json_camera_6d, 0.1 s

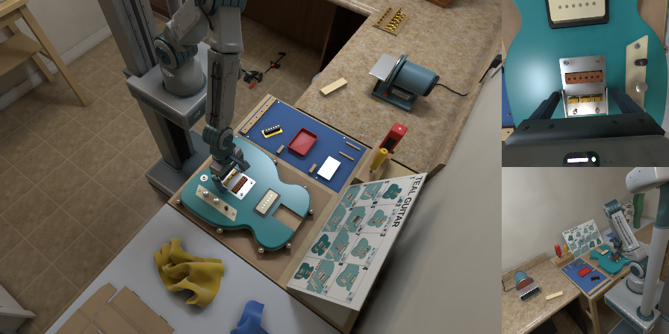R -65 37 1045, 12 57 82, -58 71 -40, 102. Base. Camera 988, 1 -49 -87
{"arm": {"position": [-0.065, 0.037, 1.045], "rotation": [0.805, 0.425, -0.415, -0.581, 0.707, -0.404], "gripper": 0.102}, "base": [0.000, 0.000, 0.000]}

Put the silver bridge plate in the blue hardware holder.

{"arm": {"position": [-0.065, 0.037, 1.045], "rotation": [0.805, 0.424, -0.416, -0.581, 0.706, -0.404], "gripper": 0.102}, "base": [0.000, 0.000, 0.000]}
